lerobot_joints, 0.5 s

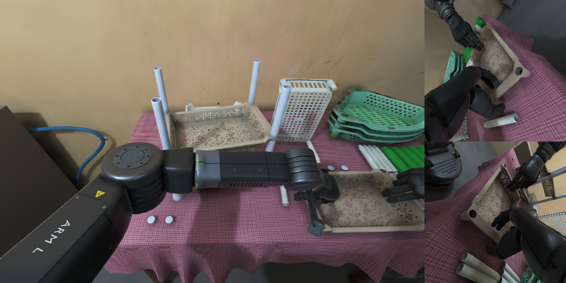R joints 67 80 -61 65 128 -80 -119, 465 -542 39, 34 1 -94, -2 100 0, 45, tips 15 17 125, 24 77 125, 6 76 125, -10 40 66, -22 39 59. L joints 92 -13 -94 74 64 -49 -1, 461 -277 41, 34 1 -94, -1 100 0, 44, tips 15 -17 124, 24 -76 126, 6 -76 125, -10 -40 66, -21 -39 60. Torso joints 176. Base. Head 0 31. Camera 171 -4 513, 75 0 -66, 0 -100 0
{"right_j1.pos": 66.6, "right_j2.pos": 79.6, "right_j3.pos": -60.8, "right_j4.pos": 65.0, "right_j5.pos": 127.9, "right_j6.pos": -80.5, "right_j7.pos": -119.4, "right_grip.pos": 46, "right_thumb_x.pos": 14.9, "right_thumb_y.pos": 16.8, "right_thumb_z.pos": 124.8, "right_index_x.pos": 23.6, "right_index_y.pos": 76.6, "right_index_z.pos": 125.4, "right_middle_x.pos": 6.1, "right_middle_y.pos": 76.1, "right_middle_z.pos": 125.2, "right_ring_x.pos": -9.8, "right_ring_y.pos": 40.1, "right_ring_z.pos": 65.8, "right_little_x.pos": -21.7, "right_little_y.pos": 39.2, "right_little_z.pos": 59.5, "left_j1.pos": 92.5, "left_j2.pos": -12.9, "left_j3.pos": -93.5, "left_j4.pos": 73.9, "left_j5.pos": 63.8, "left_j6.pos": -48.7, "left_j7.pos": -0.7, "left_grip.pos": 46, "left_thumb_x.pos": 15.0, "left_thumb_y.pos": -17.1, "left_thumb_z.pos": 124.5, "left_index_x.pos": 24.2, "left_index_y.pos": -75.9, "left_index_z.pos": 125.7, "left_middle_x.pos": 6.1, "left_middle_y.pos": -75.9, "left_middle_z.pos": 125.0, "left_ring_x.pos": -9.6, "left_ring_y.pos": -40.2, "left_ring_z.pos": 65.6, "left_little_x.pos": -21.3, "left_little_y.pos": -39.2, "left_little_z.pos": 59.6, "t1.pos": 175.6, "forward.pos": 0.0, "left.pos": 0.0, "turn_left.pos": 0.0, "pan.pos": 0.0, "tilt.pos": 31.5}

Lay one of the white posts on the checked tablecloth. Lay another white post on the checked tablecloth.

{"right_j1.pos": 67.0, "right_j2.pos": 80.4, "right_j3.pos": -60.4, "right_j4.pos": 66.3, "right_j5.pos": 127.8, "right_j6.pos": -80.8, "right_j7.pos": -118.3, "right_grip.pos": 47, "right_thumb_x.pos": 15.2, "right_thumb_y.pos": 17.4, "right_thumb_z.pos": 124.7, "right_index_x.pos": 23.6, "right_index_y.pos": 77.2, "right_index_z.pos": 125.1, "right_middle_x.pos": 6.1, "right_middle_y.pos": 76.2, "right_middle_z.pos": 125.1, "right_ring_x.pos": -9.9, "right_ring_y.pos": 39.7, "right_ring_z.pos": 65.6, "right_little_x.pos": -21.5, "right_little_y.pos": 39.2, "right_little_z.pos": 59.5, "left_j1.pos": 93.1, "left_j2.pos": -12.6, "left_j3.pos": -93.0, "left_j4.pos": 74.7, "left_j5.pos": 64.0, "left_j6.pos": -49.4, "left_j7.pos": -0.4, "left_grip.pos": 46, "left_thumb_x.pos": 15.1, "left_thumb_y.pos": -16.8, "left_thumb_z.pos": 124.5, "left_index_x.pos": 24.2, "left_index_y.pos": -75.2, "left_index_z.pos": 125.6, "left_middle_x.pos": 6.1, "left_middle_y.pos": -75.1, "left_middle_z.pos": 124.9, "left_ring_x.pos": -9.6, "left_ring_y.pos": -40.2, "left_ring_z.pos": 65.8, "left_little_x.pos": -20.9, "left_little_y.pos": -39.5, "left_little_z.pos": 58.7, "t1.pos": 175.6, "forward.pos": -0.1, "left.pos": 0.1, "turn_left.pos": 0.0, "pan.pos": 0.0, "tilt.pos": 31.5}
